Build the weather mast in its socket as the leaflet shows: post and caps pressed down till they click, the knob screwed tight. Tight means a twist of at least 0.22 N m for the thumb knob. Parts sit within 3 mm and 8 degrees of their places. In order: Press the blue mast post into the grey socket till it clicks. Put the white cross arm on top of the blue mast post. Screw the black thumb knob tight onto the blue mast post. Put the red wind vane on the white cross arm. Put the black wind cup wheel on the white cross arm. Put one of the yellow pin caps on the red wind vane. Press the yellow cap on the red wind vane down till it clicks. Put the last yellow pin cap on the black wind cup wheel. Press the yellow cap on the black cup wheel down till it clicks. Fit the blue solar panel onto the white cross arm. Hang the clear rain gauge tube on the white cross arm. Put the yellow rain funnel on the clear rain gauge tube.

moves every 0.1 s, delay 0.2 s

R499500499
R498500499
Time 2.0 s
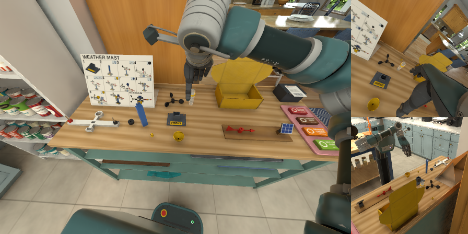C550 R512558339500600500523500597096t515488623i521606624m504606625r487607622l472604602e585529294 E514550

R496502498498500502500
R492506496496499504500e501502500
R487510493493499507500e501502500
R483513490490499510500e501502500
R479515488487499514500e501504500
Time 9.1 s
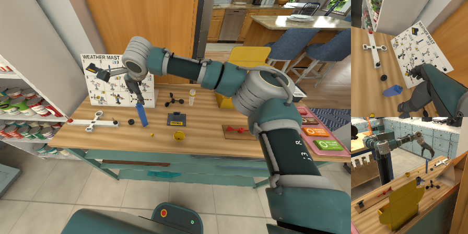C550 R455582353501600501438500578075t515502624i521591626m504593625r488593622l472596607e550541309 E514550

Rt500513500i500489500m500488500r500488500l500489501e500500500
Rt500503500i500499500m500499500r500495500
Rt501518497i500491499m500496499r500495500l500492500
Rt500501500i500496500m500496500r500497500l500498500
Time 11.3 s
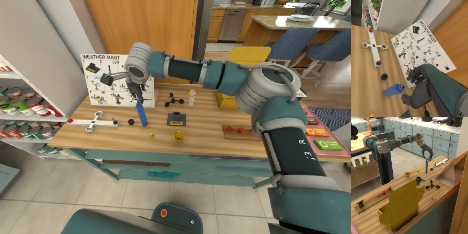C550 R455585353499600501438499578039t515520624i521574626m504574625r488575622l472576609e551541309 E514550

R496526497500500501500t500502500i500497500m500498500r500497500l500498500
R498523498t500504500i500494500m500495500r500495500l500496500
R500519499r500495500l500496500
R500510500t500503500i500494500m500495500r500495500l500496500
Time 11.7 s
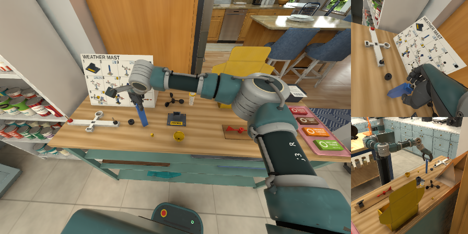C550 R453596352497600501438498578035t515522624i521571626m504572625r488572622l472575609e551548310 E514550

Rt500503500i500494500m500495500r500495500l500495500
Ri500494500m500495500r500495500l500495500
Rt500503500i500494500m500495500r500495500l500495500
Rt500503500i500494500m500495500r500495500l500495500
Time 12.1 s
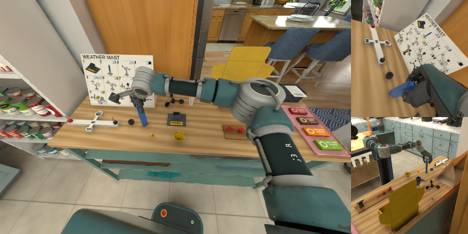C550 R453599352497600501438498578024t515525624i521564626m504566625r488566622l472569609e551549310 E514550

Rt500503500i500494499m500495500r500495500l500494500
Rt500504500m500495500r500495500l500494500
Rt500499500i500499499m500495500r500494500l500494500
Rt500503499i500498499m500500499r500494500l501494500
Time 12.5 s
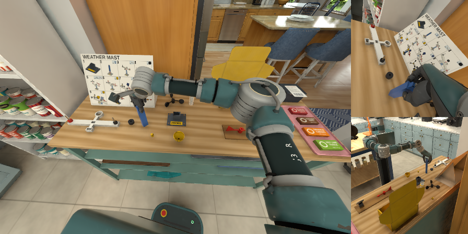C550 R453599352497600501438498578017t515527624i521559626m504560625r488560622l472562609e551549310 E514550

Rt500511498i500494499m500499499
Rt501519495i499491497m500498498
Rt501519494i499490496m500495498
R499499499t502519495i499488496m500493498r500499500
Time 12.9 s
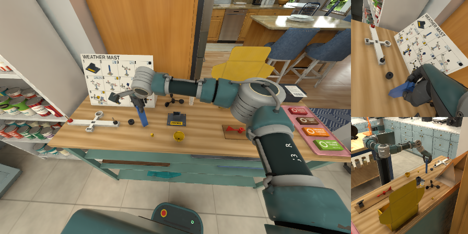C550 R453599352497600501438498578016t515529624i521559626m504560625r488554622l473556609e551549310 E514550

R500490499500501500500t502518495l500499500
R501480499500503500500e501486499
R507470501500507500500m501493497
R515464503500512500500
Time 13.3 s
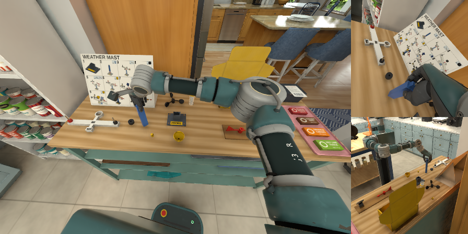C550 R453595352497600501439498580015t515529624i521559626m504560626r488553622l473555609e551547310 E514550

R525464505500516500500
R534468506499517500500
R541474507499517500500
R545480508499518500500e527487491
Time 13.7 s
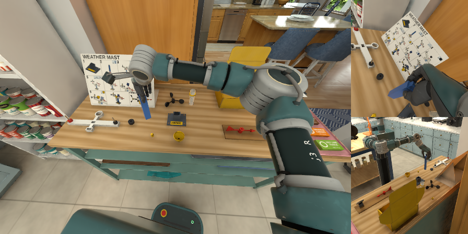C550 R464580355497600500457498591015t515529624i521559626m504560626r488553622l473555609e556538308 E514550

R546489508499518500500e528490490
R546496509499517500500e527495490
R543504509499516500500
R539508509499515499500
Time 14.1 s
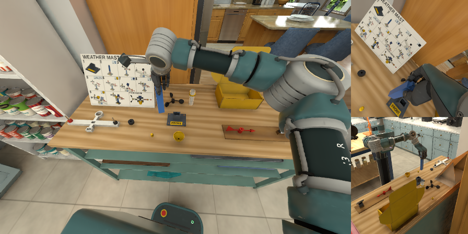C550 R483575359496600500482500598015t515529624i521559626m504560626r488553622l473555609e568534304 E514550

R529512507500513499500
R520514505500511499500
R511514503500508500500
R504513501500505500500
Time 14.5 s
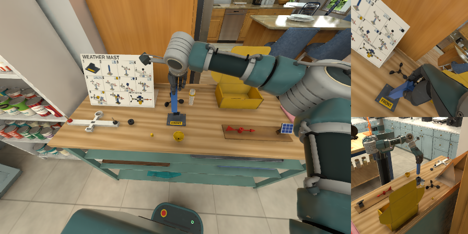C550 R497580363496600500502501600015t515529624i521559626m504560626r488553622l473555609e574536302 E514550

R500507500
R499502499
hold
hold
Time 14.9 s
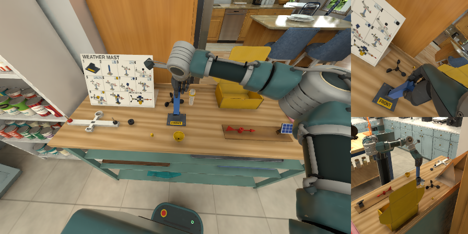C550 R499584364496600500507501600015t515529624i521559626m504560626r488553622l473555609e575538302 E514550

hold
hold
R498499499
R497499499
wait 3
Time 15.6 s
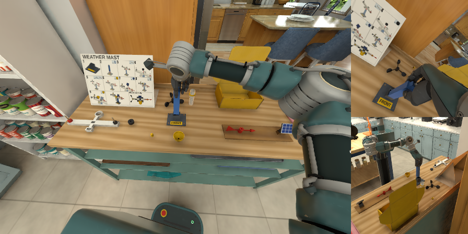C550 R498584364496600500507501600015t515529624i521559626m504560626r488553622l473555609e575538302 E514550

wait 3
R499501500501500499500
R499503500503500499500
R499504500503500499500
R500505499
R499506499
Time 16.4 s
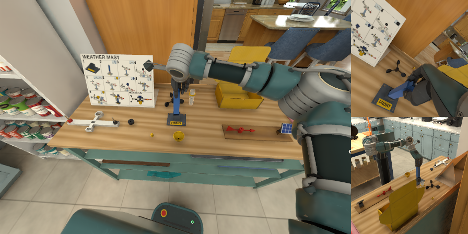C550 R498585364497600503507498600015t515529624i521559626m504560626r488553622l473555609e575538302 E514550

R499505500
R499505500
R499505499
R498505499
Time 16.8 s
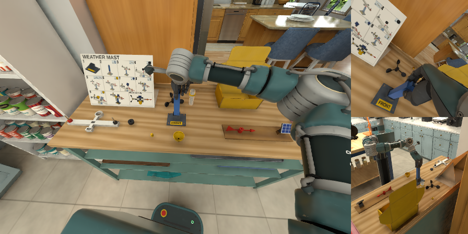C550 R499587364497600503507498600015t515529624i521559626m504560626r488553622l473555609e575540302 E514550

R498505499e500500500
R499505499
R499504499
R499505499
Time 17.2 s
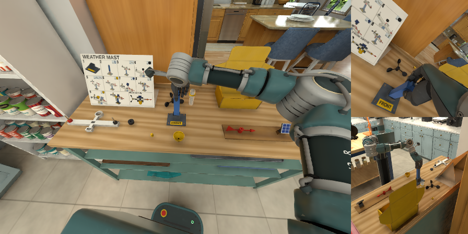C550 R498590364497600503507497600015t515529624i521559626m504560626r488553622l473555609e575540302 E514550

R499505499
R499505499
R499505499
R499505499
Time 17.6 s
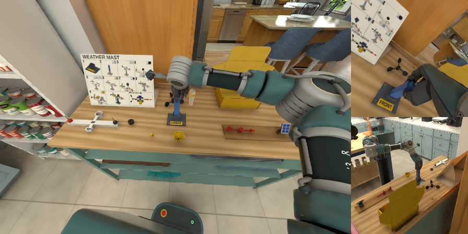C550 R499592364497600503507497600015t515529624i521559626m504560626r488553622l473555609e575541302 E514550

R498505499
R498505499
R499505499
R499505499
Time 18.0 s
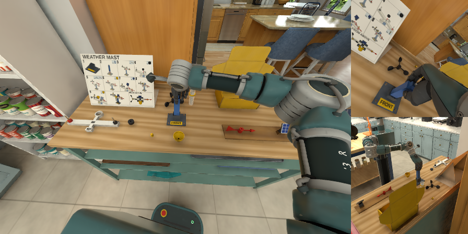C550 R498595364497600503507498600015t515529624i521559626m504560626r488553622l473555609e575543302 E514550

R499505499
R499504499
hold
hold
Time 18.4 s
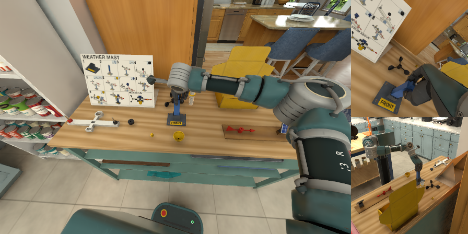C550 R498596364497600503507497600015t515529624i521559626m504560626r488553622l473555609e575544303 E514550

R499500500
hold
R499500499
hold
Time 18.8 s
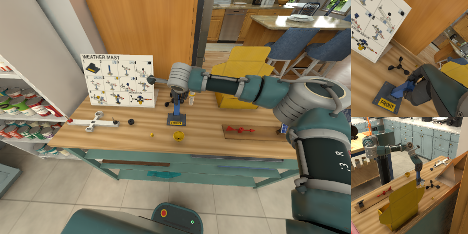C550 R498596364497600503507498600015t515529624i521559626m504560626r488553622l473555609e575544303 E514550

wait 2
R499501499t503526491i499482493m500490496
R499503499t506540480i498475488m500486493
R499505499t507545476i498472486m500485492
R499506499t507546475i497471485m501483492r500498500l500498500
R499508499i497470485
